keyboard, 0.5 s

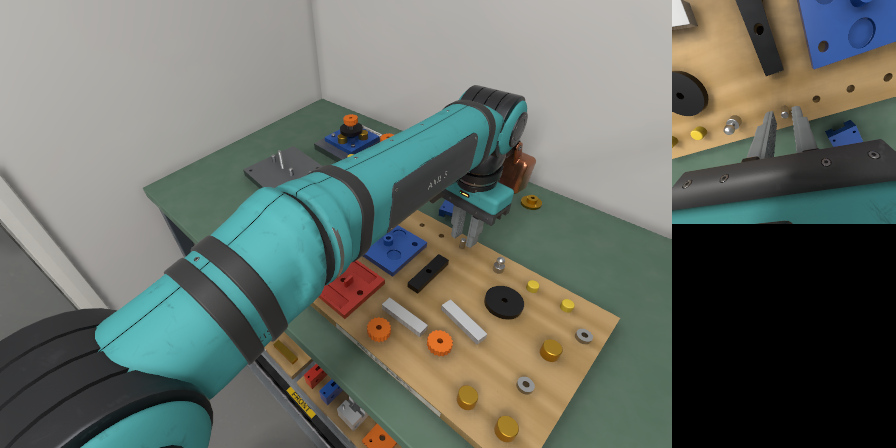R 189 510 499, 0 100 -1, -62 0 79, 22. Camera 560, -6 68 73, 100 8 0

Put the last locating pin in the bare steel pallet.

> f10
